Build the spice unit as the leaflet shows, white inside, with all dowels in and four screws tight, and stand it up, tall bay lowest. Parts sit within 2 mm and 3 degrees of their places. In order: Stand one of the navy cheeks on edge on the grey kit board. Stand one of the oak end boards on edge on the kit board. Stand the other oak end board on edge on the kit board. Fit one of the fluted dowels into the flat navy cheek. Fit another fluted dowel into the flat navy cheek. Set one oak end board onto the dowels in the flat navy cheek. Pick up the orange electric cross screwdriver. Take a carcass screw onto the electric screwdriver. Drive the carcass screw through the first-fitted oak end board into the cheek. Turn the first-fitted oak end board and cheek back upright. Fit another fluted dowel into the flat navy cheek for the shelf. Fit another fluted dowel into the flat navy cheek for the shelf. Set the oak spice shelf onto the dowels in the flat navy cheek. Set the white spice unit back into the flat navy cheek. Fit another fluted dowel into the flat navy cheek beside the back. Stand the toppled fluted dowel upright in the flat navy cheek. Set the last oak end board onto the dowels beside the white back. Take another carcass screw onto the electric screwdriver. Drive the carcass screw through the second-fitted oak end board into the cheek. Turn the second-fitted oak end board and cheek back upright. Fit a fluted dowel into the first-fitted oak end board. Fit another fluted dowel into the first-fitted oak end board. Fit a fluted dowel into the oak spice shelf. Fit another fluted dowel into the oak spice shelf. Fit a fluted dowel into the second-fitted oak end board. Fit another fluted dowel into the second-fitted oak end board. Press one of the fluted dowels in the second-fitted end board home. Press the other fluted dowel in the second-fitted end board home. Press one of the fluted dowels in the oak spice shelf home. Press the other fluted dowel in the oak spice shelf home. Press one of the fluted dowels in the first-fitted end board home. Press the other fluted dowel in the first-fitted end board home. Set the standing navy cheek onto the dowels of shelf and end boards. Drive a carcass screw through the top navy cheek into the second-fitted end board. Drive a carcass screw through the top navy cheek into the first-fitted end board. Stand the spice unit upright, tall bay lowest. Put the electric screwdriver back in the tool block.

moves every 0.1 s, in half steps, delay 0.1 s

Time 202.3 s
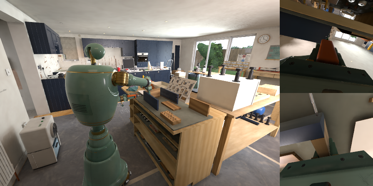C519 R532630606516599506462500592018e514569532 L480626585592500540460502592042e361601564

hold
L516500507
hold
hold
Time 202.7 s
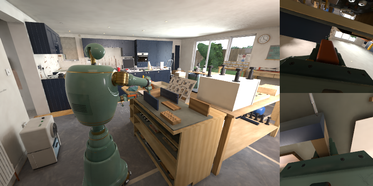C519 R532630606516599506462500593018e514569532 L480626585592500540460502592042e362601564

hold
hold
L516498507
hold
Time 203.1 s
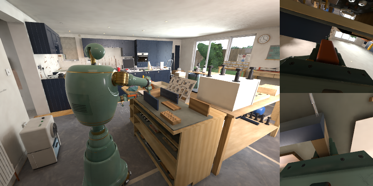C519 R532630606516598506462500593018e514569532 L480626585592500540460502591042e362601564

hold
hold
hold
hold
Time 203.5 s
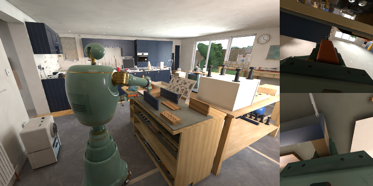C519 R532630606516599506462500593018e514569532 L480626585592500540460502592042e362601564

hold
hold
hold
hold
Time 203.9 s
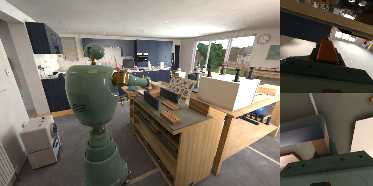C519 R532630606516599506462500593018e514569532 L480626585592500540460503591042e362601564

R484500499500494502500
L516500507
hold
R482500499
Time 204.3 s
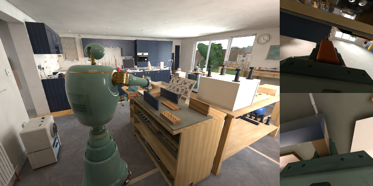C519 R533630606516599506462500593018e514568532 L481626585592500540460502592042e362601564

hold
hold
hold
L510498505
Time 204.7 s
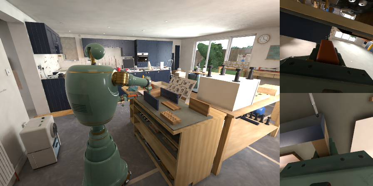C519 R532630606516599506462500593018e514569532 L481626585592500540460503591042e362601564

L504498502
L496500500
L486500495
L479500490
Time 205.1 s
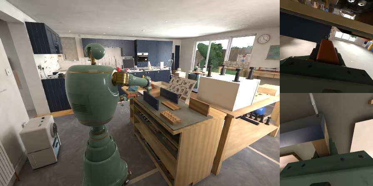C519 R531630606515599506461500592018e514569531 L479626585592501540460501592042e361601564

L471502488
L465504485
L461502483
L467502484
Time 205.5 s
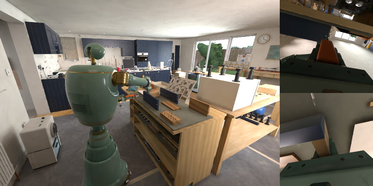C519 R530631606515599506460500592018e514569531 L473626582591501541459501591042e355602564

L477502488
L486502493
hold
hold
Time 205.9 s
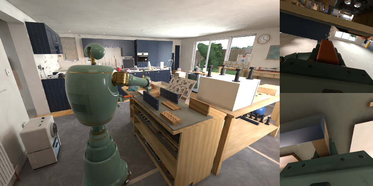C519 R530631606514599506460500592018e514569531 L469626580591501541459501591042e350603564

hold
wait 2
L490496521496494500500
L478490551492488499500
L462482588486482497500
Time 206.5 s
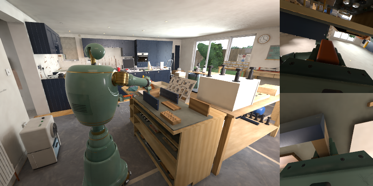C519 R530630606514599506460500592018e514569531 L467625584590502543457503590042e350603564

L446472616480474495500e468474524
L433462630475468490500e464468526
L424456633473466488500
L415448630475466486500
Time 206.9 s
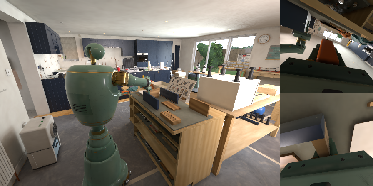C519 R530630606514599506460500592018e514569531 L455618609580506560440520578042e343597568

L409444624475464482500
L406436616475462478500
L400430609476462476500
L395426601478462474500e459462513
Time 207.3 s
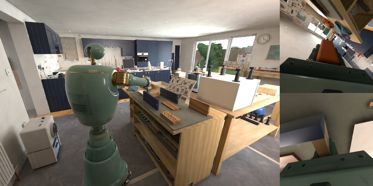C519 R530630606514599506460500592018e514569531 L436605636562510578427542553042e334591572

L389422594478462470500e461462511
L386416584478462466500e461464507
L382414574480462465500
L377412561481460463500
